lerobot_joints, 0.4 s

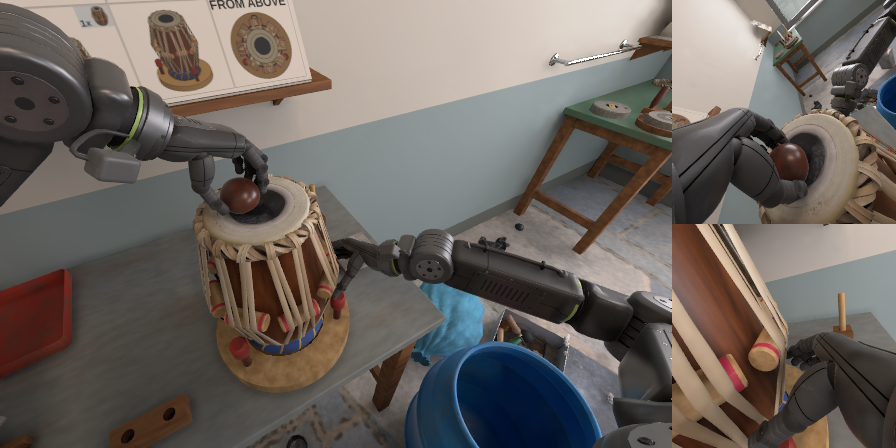R joints 36 59 -53 120 68 -29 61, 466 -86 847, -11 82 -57, 99 14 1, 81, tips 13 -11 103, 18 89 104, 3 90 105, -10 90 102, -24 88 85. L joints 84 35 -51 116 86 -82 19, 443 24 1071, 7 -12 -99, -50 86 -14, 41, tips 13 -13 104, 18 -65 105, 4 -68 106, -11 -63 102, -23 -62 92. Torso joints 616. Base. Head -14 43. Camera 134 -23 1291, 71 -18 -68, -24 -97 0
{"right_j1.pos": 36.2, "right_j2.pos": 59.3, "right_j3.pos": -53.5, "right_j4.pos": 120.4, "right_j5.pos": 68.2, "right_j6.pos": -28.7, "right_j7.pos": 60.6, "right_grip.pos": 100, "right_thumb_x.pos": 12.9, "right_thumb_y.pos": -10.9, "right_thumb_z.pos": 102.8, "right_index_x.pos": 18.1, "right_index_y.pos": 89.0, "right_index_z.pos": 103.9, "right_middle_x.pos": 3.1, "right_middle_y.pos": 89.7, "right_middle_z.pos": 105.4, "right_ring_x.pos": -10.3, "right_ring_y.pos": 90.5, "right_ring_z.pos": 102.2, "right_little_x.pos": -23.7, "right_little_y.pos": 88.3, "right_little_z.pos": 85.5, "left_j1.pos": 83.7, "left_j2.pos": 35.3, "left_j3.pos": -50.6, "left_j4.pos": 116.5, "left_j5.pos": 85.9, "left_j6.pos": -81.8, "left_j7.pos": 19.3, "left_grip.pos": 51, "left_thumb_x.pos": 13.0, "left_thumb_y.pos": -12.6, "left_thumb_z.pos": 104.0, "left_index_x.pos": 17.8, "left_index_y.pos": -65.2, "left_index_z.pos": 105.4, "left_middle_x.pos": 3.6, "left_middle_y.pos": -68.0, "left_middle_z.pos": 105.5, "left_ring_x.pos": -11.2, "left_ring_y.pos": -62.8, "left_ring_z.pos": 102.5, "left_little_x.pos": -23.4, "left_little_y.pos": -61.9, "left_little_z.pos": 91.8, "t1.pos": 615.8, "forward.pos": 0.0, "left.pos": 0.0, "turn_left.pos": 0.0, "pan.pos": -14.1, "tilt.pos": 42.9}

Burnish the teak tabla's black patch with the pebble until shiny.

{"right_j1.pos": 36.3, "right_j2.pos": 59.1, "right_j3.pos": -53.5, "right_j4.pos": 120.2, "right_j5.pos": 68.4, "right_j6.pos": -28.8, "right_j7.pos": 60.5, "right_grip.pos": 100, "right_thumb_x.pos": 13.1, "right_thumb_y.pos": -10.7, "right_thumb_z.pos": 102.9, "right_index_x.pos": 18.1, "right_index_y.pos": 88.8, "right_index_z.pos": 104.0, "right_middle_x.pos": 3.1, "right_middle_y.pos": 89.5, "right_middle_z.pos": 105.6, "right_ring_x.pos": -10.2, "right_ring_y.pos": 90.4, "right_ring_z.pos": 102.2, "right_little_x.pos": -23.8, "right_little_y.pos": 87.8, "right_little_z.pos": 86.0, "left_j1.pos": 83.9, "left_j2.pos": 34.4, "left_j3.pos": -51.7, "left_j4.pos": 115.5, "left_j5.pos": 85.4, "left_j6.pos": -81.5, "left_j7.pos": 19.2, "left_grip.pos": 33, "left_thumb_x.pos": 14.0, "left_thumb_y.pos": -45.6, "left_thumb_z.pos": 93.9, "left_index_x.pos": 16.7, "left_index_y.pos": -47.2, "left_index_z.pos": 101.4, "left_middle_x.pos": 4.7, "left_middle_y.pos": -56.4, "left_middle_z.pos": 102.1, "left_ring_x.pos": -10.1, "left_ring_y.pos": -57.0, "left_ring_z.pos": 101.5, "left_little_x.pos": -23.4, "left_little_y.pos": -62.3, "left_little_z.pos": 91.8, "t1.pos": 615.6, "forward.pos": 0.0, "left.pos": 0.1, "turn_left.pos": 0.0, "pan.pos": -14.1, "tilt.pos": 42.8}
